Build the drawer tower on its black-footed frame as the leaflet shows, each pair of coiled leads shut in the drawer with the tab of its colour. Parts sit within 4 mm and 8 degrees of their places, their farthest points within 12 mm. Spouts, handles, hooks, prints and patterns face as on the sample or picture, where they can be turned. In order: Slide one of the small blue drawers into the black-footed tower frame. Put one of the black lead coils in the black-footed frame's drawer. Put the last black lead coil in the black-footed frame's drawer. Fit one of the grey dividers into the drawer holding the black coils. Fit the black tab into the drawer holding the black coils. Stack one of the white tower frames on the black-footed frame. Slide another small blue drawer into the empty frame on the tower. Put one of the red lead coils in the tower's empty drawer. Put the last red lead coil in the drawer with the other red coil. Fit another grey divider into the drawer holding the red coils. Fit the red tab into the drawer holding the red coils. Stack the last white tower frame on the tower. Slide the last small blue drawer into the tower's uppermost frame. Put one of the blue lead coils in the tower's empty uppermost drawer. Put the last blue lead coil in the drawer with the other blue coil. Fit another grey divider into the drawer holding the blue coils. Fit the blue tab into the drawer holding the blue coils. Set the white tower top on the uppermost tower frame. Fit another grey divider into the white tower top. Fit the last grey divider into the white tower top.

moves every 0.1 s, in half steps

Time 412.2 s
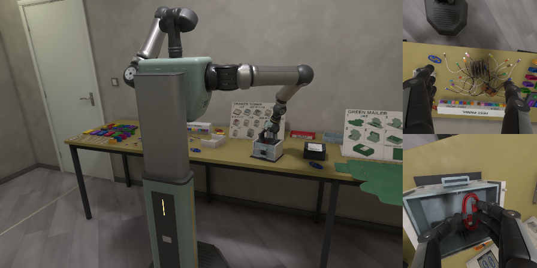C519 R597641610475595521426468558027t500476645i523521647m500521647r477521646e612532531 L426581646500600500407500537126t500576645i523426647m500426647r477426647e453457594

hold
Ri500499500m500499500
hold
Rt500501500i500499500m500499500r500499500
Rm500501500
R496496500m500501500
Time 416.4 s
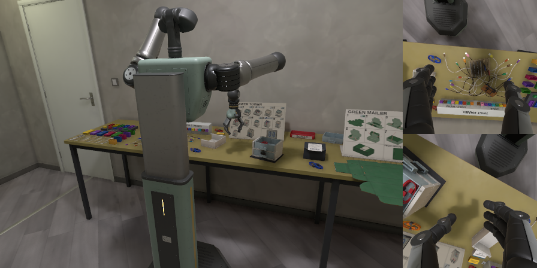C519 R546623617500600500401500484052t500465645i523534647m500534647r477534646e594518572 L426582646500600500407500537126t500576645i523426647m500426647r477426647e453457594

R494498498500498500500
hold
hold
hold
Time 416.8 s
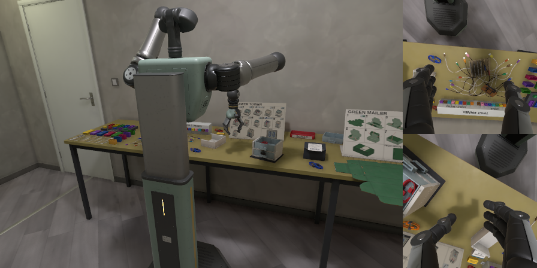C519 R546623617500600500401500484052t500465645i523534647m500534647r477534646e594518572 L426581646500600500407500537126t500576645i523426647m500426647r477426647e453457594

hold
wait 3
B502498503
B508494510
B517487520
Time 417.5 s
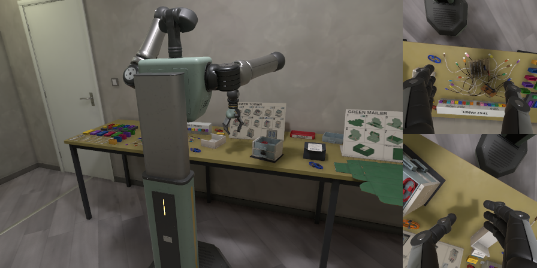C519 R546622618500600500402500483052t500465645i523534647m500534647r477534646e594518574 L425581646500600500407500536126t500576645i523426647m500426647r477426647e453457595

B526480531
B535473541
B542468549
B547465555
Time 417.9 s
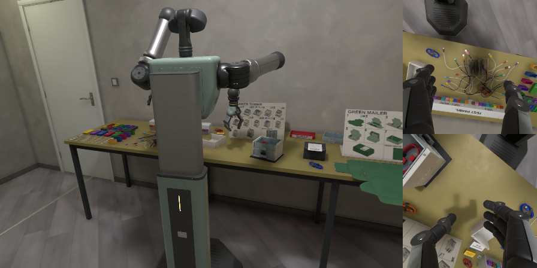C519 R549622637500600500404500471052t500465645i523534647m500534647r477534646e602519599 L426582651500600500403500524126t500576645i523426647m500426647r477426647e460457603

B550463559
B554461563
B554461564
R498500499 B553462562
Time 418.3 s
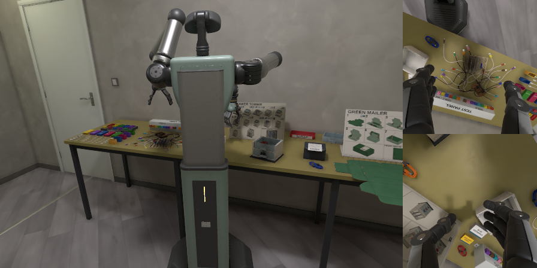C519 R551623666500600500411500454052t500465645i523534647m500534647r477534646e609518638 L427581657500600500400500506126t500576645i523426647m500426647r477426647e469457616

B549464558
B545467554
B539471547
B532476538
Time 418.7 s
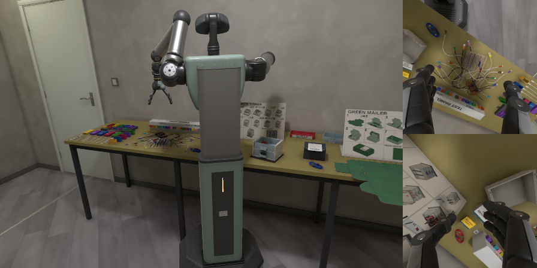C519 R547623692500600500420500440052t500465645i523534647m500534647r477534646e609518674 L426581663500600500401500490126t500576645i523426647m500426647r477426647e474457629

B523482528
B515488518
B506495507
hold
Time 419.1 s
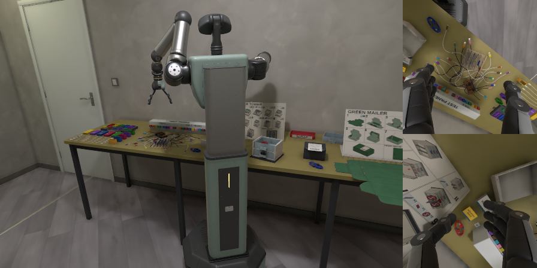C519 R544623702500600500424500436052t500465645i523534647m500534647r477534646e608518687 L426582665500600500401500484126t500576645i523426647m500426647r477426647e475457634

hold
hold
hold
hold
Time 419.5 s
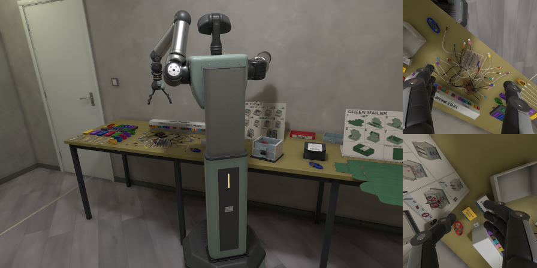C519 R544623701500600500423500436052t500465645i523534647m500534647r477534646e608518687 L425581664500600500401500484126t500576645i523426647m500426647r477426647e475457634

hold
hold
hold
hold
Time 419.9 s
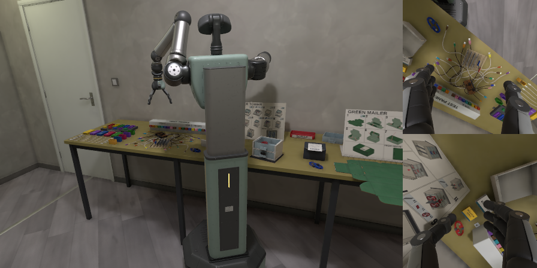C519 R544623701500600500423500436052t500465645i523534647m500534647r477534646e608518687 L426581665500600500401500484126t500576645i523426647m500426647r477426647e475457634

R498482506
R495462517
R491438533
R486422544
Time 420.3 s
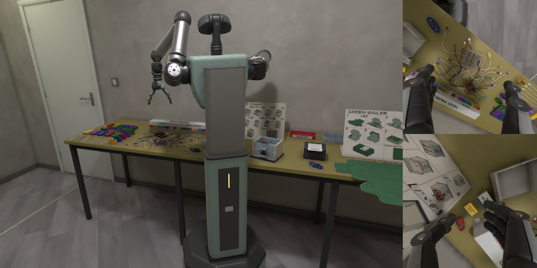C519 R543615705500600500423500436052t500465645i523534647m500534647r477534646e608515686 L426582665500600500401500484126t500576645i523426647m500426647r477426647e475457634

R482426564
R478444580e452462506
R475480593e436478513
R473514597e425504519
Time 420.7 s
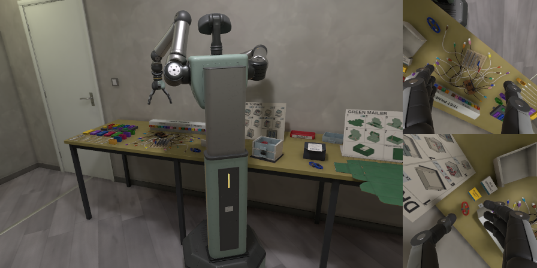C519 R539604722500600500423500436052t500465645i523534647m500534647r477534646e599507687 L426581665500600500401500484126t500576645i523426647m500426647r477426647e475457634

R477548588
R481568572502502501500
R488586551
R494598530
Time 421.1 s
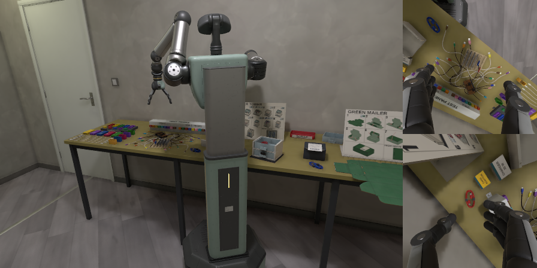C519 R534617739500600499423499436052t500465645i523534647m500534647r477534646e585517692 L425582665500600500401500484126t500576645i523426647m500426647r477426647e475457634

R497604512
R500602500
R502578496
R502554494
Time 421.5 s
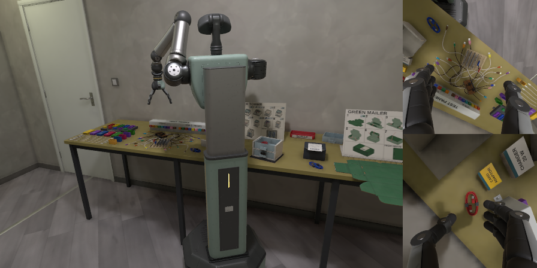C519 R534638740500600499423500436052t500465645i523534647m500534647r477534646e579530693 L425582665500600500401500484126t500576645i523426647m500426647r477426647e475457634

R501524498
hold
hold
R500498496
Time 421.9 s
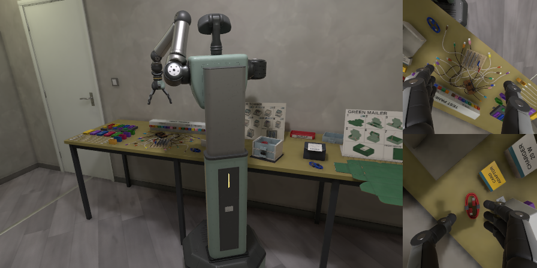C519 R534641741500600500423500436052t500465645i523534647m500534647r477534646e579533693 L425581665500600500401500484126t500576645i523426647m500426647r477426647e475457634

hold
hold
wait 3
R503498497
hold
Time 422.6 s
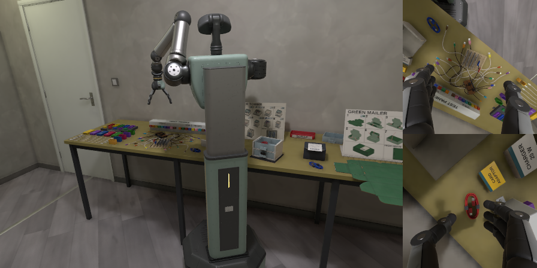C519 R534642740500600500423500436052t500465645i523534647m500534647r477534646e579533693 L425582665500600500401500484126t500576645i523426647m500426647r477426647e475457634

hold
hold
R499486497t500496500i500504500m500503500r500504500
R500472494t500493500i500507500m500507500r500507500
R504456484t500490500i500509500m500510500r500509500e513466499
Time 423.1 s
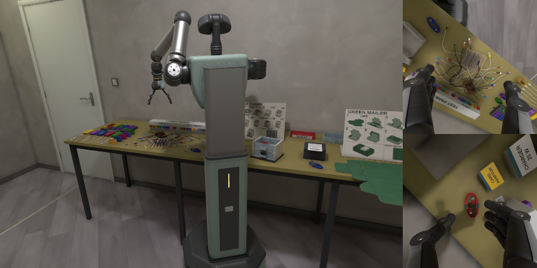C519 R534639740500600500423500436057t500462645i523537647m500537647r477537646e580531693 L425582665500600500401500484126t500576645i523426647m500426647r477426647e475457634

R510448471i500507500r500507500
R515464452m500504500
R520484441
R518498447
